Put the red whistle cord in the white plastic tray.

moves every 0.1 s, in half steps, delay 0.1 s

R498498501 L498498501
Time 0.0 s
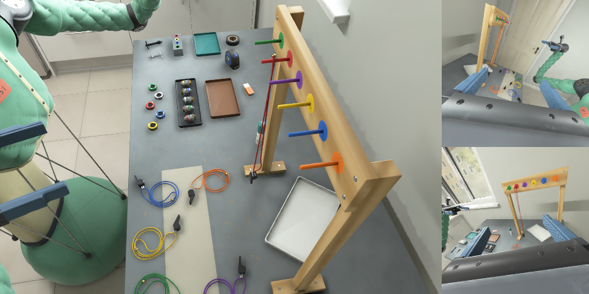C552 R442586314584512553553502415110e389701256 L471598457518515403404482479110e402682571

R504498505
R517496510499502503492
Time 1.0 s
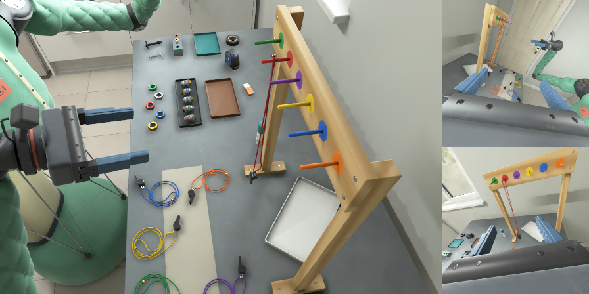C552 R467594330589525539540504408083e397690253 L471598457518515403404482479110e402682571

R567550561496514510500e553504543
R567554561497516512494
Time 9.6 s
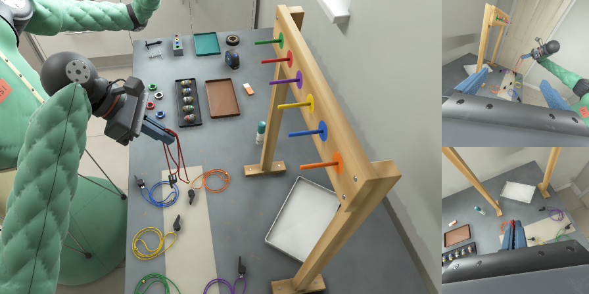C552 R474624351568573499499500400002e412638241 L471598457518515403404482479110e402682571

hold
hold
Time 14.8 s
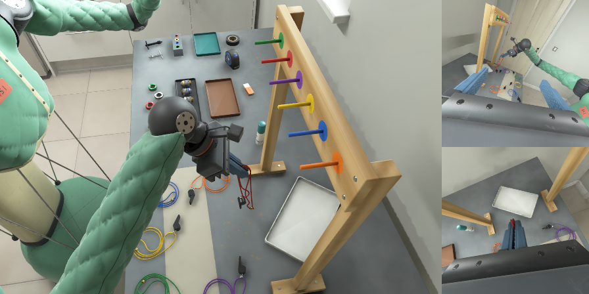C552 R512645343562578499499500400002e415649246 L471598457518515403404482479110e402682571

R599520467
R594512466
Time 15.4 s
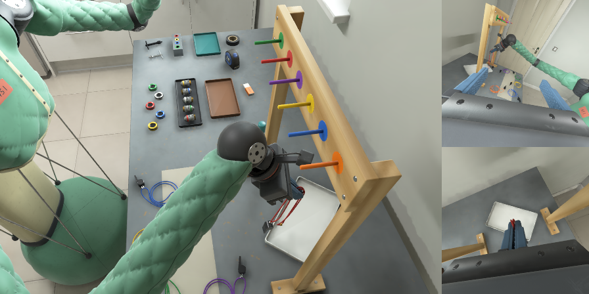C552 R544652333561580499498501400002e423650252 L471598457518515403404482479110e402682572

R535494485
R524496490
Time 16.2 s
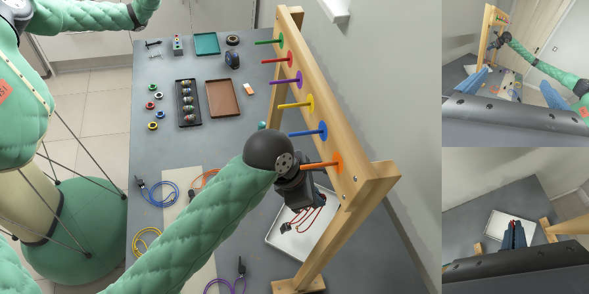C552 R553652329561580499498501400002e426649256 L471598457518515403404482479110e402682572

hold
R498498501
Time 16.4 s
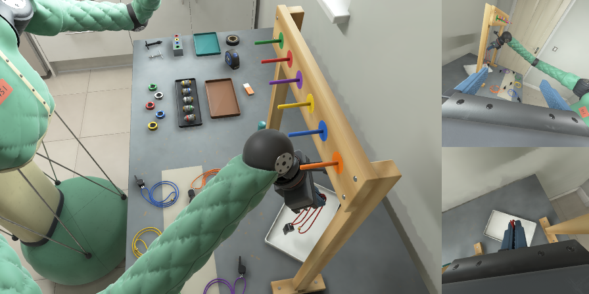C552 R553652329561580499498501400002e426649256 L471598457518515403404482479110e402682572

hold
hold
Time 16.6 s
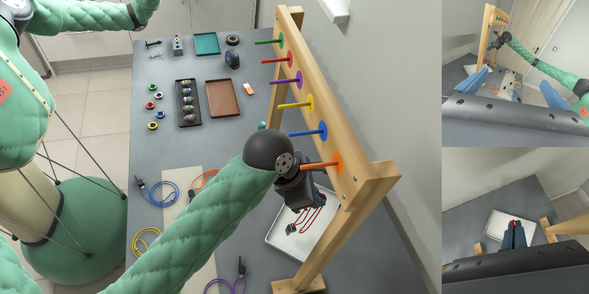C552 R553652329561580499498501400002e426649256 L471598457518515403404482479110e402682572

hold
hold
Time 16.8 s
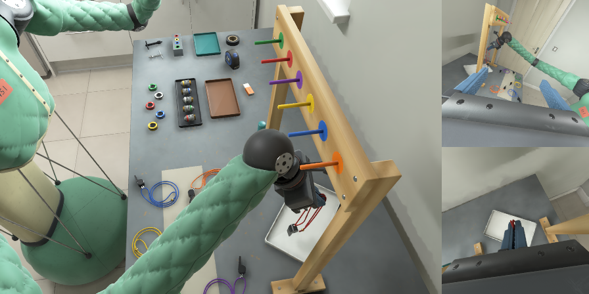C552 R553652329561580499498501400002e426649256 L471598457518515403404482479110e402682572

hold
hold
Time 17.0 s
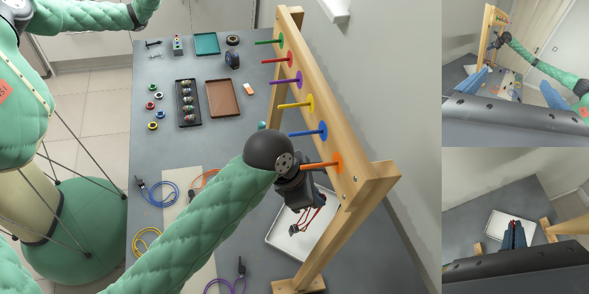C552 R553652329561580499498501400002e426649256 L471598457518515403404482479110e402682572

hold
hold
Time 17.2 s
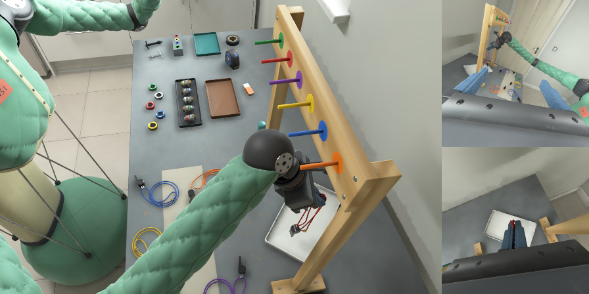C552 R553652329561580499498501400002e426649256 L471598457518515403404482479110e402682572

hold
hold
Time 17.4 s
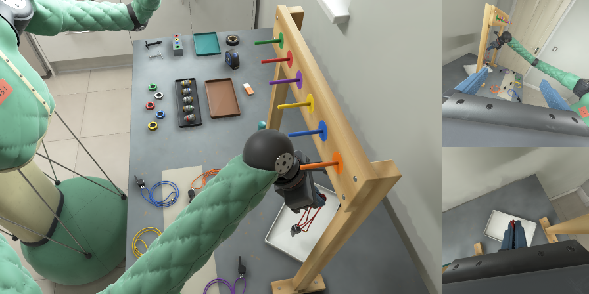C552 R553652329561580499498501400002e426649256 L471598457518515403404482479110e402682572

hold
hold
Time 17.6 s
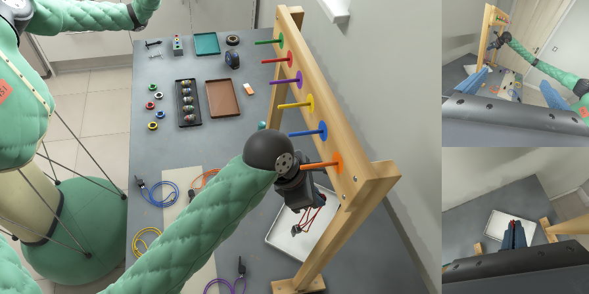C552 R553652329561580499498501400002e426649256 L471598457518515403404482479110e402682572

hold
hold
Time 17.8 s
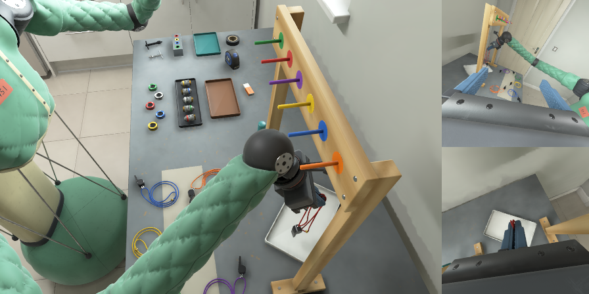C552 R553652329561580499498501400002e426649256 L471598457518515403404482479110e402682572

hold
hold
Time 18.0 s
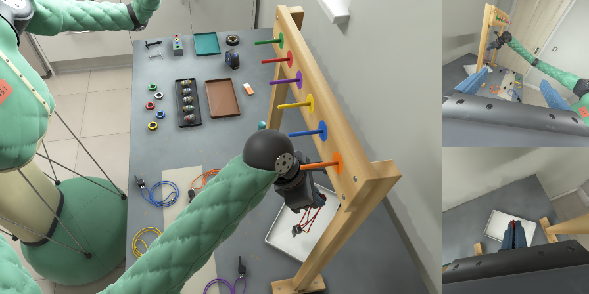C552 R553652329561580499498501400002e426649256 L471598457518515403404482479110e402682572

hold
hold
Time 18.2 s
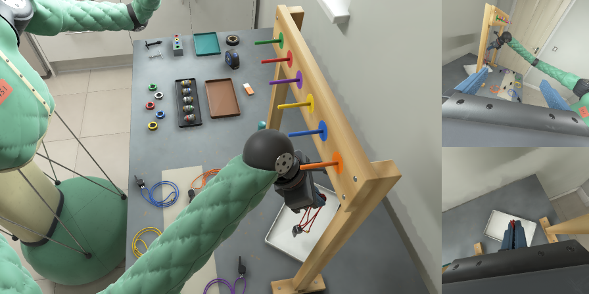C552 R553652329561580499498501400002e426649256 L471598457518515403404482479110e402682572

hold
hold
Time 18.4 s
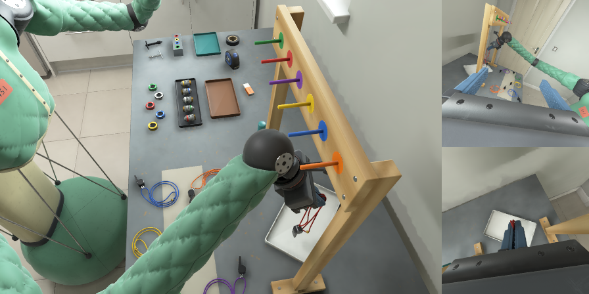C552 R553652329561580499498501400002e426649256 L471598457518515403404482479110e402682572

hold
hold
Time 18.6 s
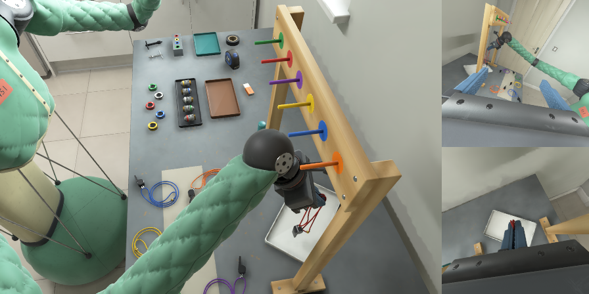C552 R553652329561580499498501400002e426649256 L471598457518515403404482479110e402682572

hold
hold
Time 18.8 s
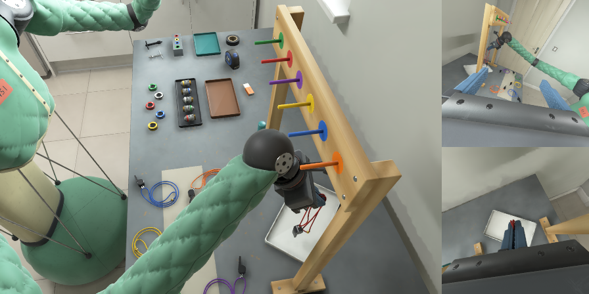C552 R553652329561580499498501400002e426649256 L471598457518515403404482479110e402682572

hold
hold
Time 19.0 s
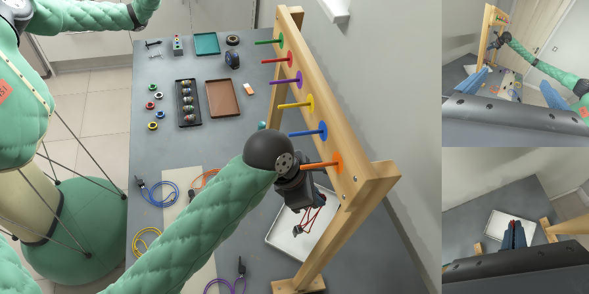C552 R553652329561580499498501400002e426649256 L471598457518515403404482479110e402682572

hold
hold
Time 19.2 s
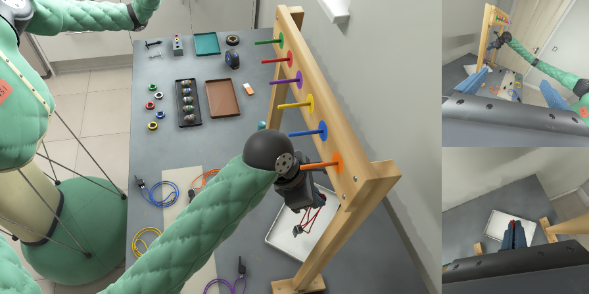C552 R553652329561580499498501400002e426649256 L471598457518515403404482479110e402682572

hold
R499512503498500501500
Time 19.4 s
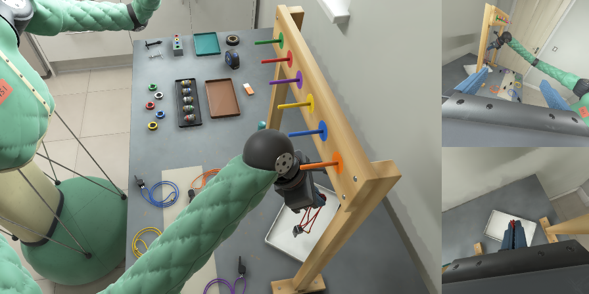C552 R553652329561580499498501400002e426649256 L471598457518515403404482479110e402682572

R499528507499498503500
R503546512499498503500
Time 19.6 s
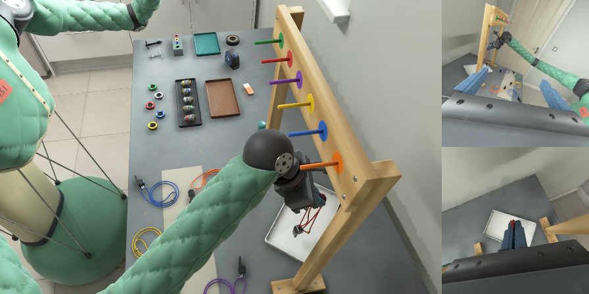C552 R553653329560580499498500400002e426650256 L471598457518515403404482479110e402682572

R504554516500500504500
R513550531500500504500
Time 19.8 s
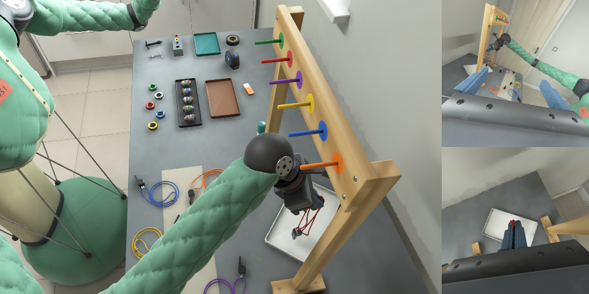C552 R553656330560580499499500400002e426652256 L471598457518515403404482479110e402682572

R521538550500500504500
R529534568500500504500
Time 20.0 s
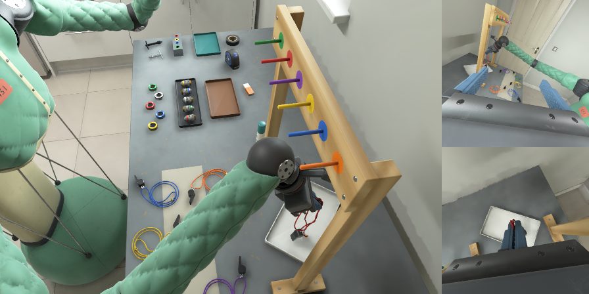C552 R555663333558582499499500400002e428654259 L471598457518515403404482479110e402682572

R534534575500500504500
R536538578500500504500
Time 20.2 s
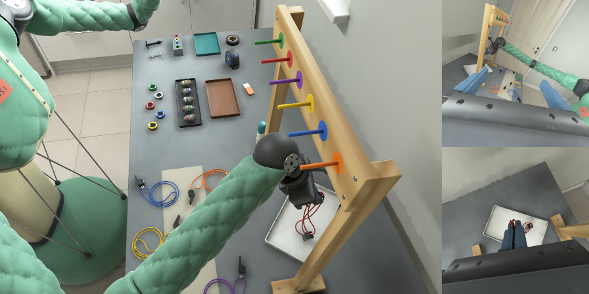C552 R558667340556583499499500400002e432655264 L471598457518515403404482479110e402682572

R534538575500500504500
R528546566500500504500
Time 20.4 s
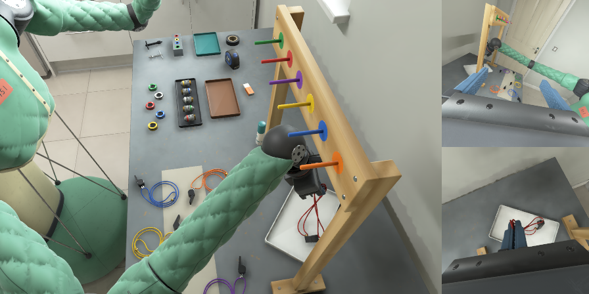C552 R561670346555584499499500400002e437657271 L471598457518515403404482479110e402682572

R524554557501500506500
R517566540501500506500
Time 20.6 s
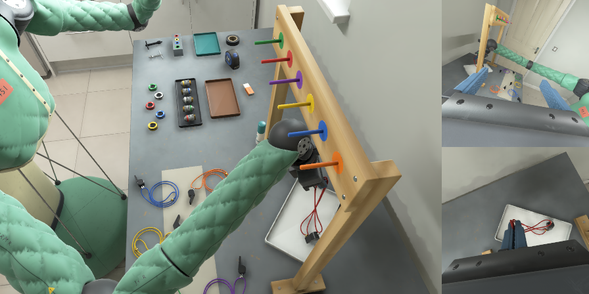C552 R566676355553585499499499400002e441659277 L471598458518515403404482479110e402682572

R509570520501500506500
R495578493501500506500
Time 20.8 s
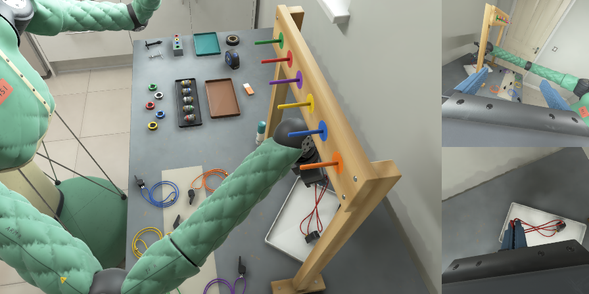C552 R568683360551586499499500400002e444661282 L471598458518515403404482479110e402682572

R485580476501500506500
R481570465501500506500
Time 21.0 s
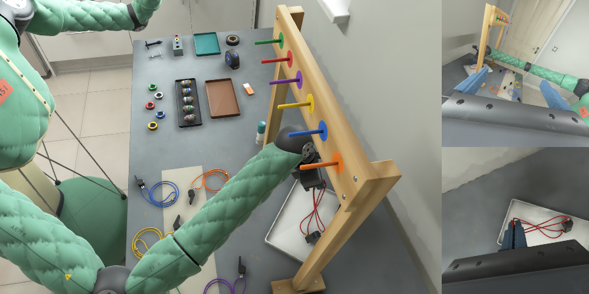C552 R568691361549587499499500400002e443664283 L471598458518515403404482479110e402682572

R481550467
R485528476499500503500
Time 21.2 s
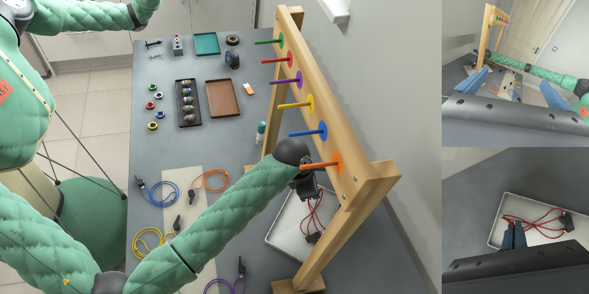C552 R566699357547588499499500400002e441667281 L471598458519515403404482479110e402682572

hold
hold
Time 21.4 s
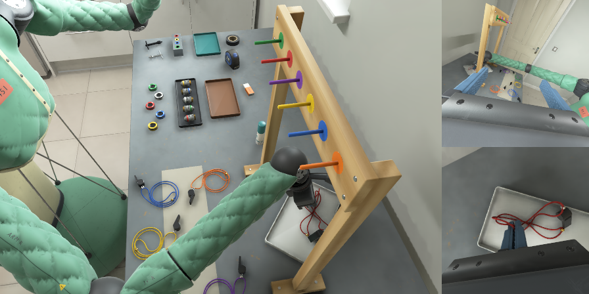C552 R565703355546589499499499400002e439669280 L470598458519515403404482479110e401682572

R500496500 L497498499
hold
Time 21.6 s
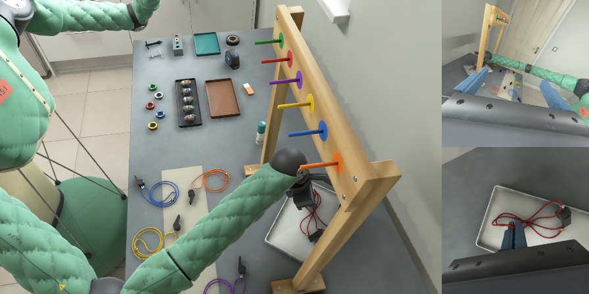C552 R565703355546589499499499400002e439669280 L471598458519515403404482479110e401682572

hold
hold
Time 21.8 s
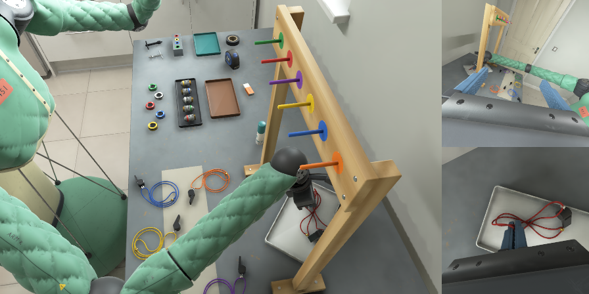C552 R565703355545589499499499400002e439669280 L471598458518515403404482479110e401682572

R497496499502500499516
hold
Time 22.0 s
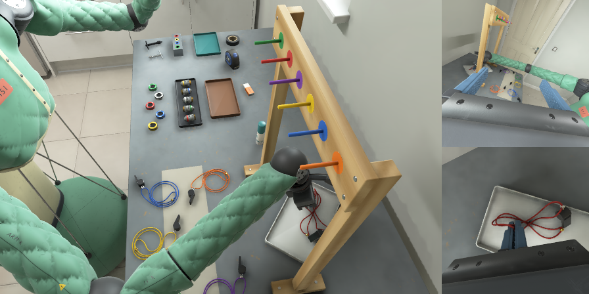C552 R565703354545589499499499400002e439669280 L471598458518515403404482479110e402682572

hold
hold
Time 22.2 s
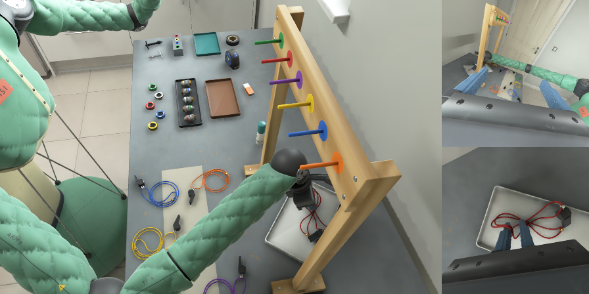C552 R565703355546589499499500400018e439669279 L470598458518515403404482479110e401682572

hold
R497488497
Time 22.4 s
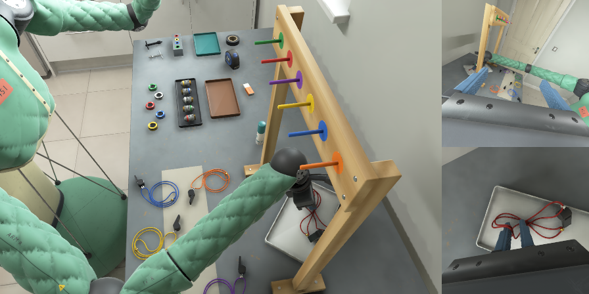C552 R565703355546589499499500400018e439669279 L470598458518515403404482479110e401682572

R493474499
R485450500
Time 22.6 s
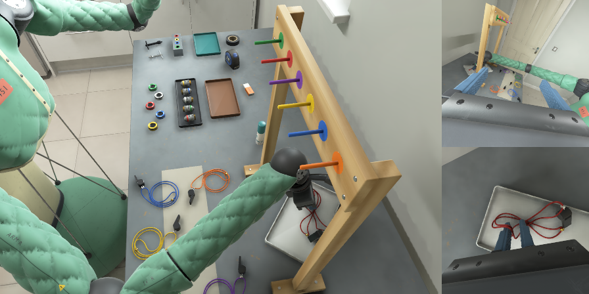C552 R565703355546589499499500400018e439669279 L471598458518515403404482479110e401682572

R477430501500500500527
R470414500
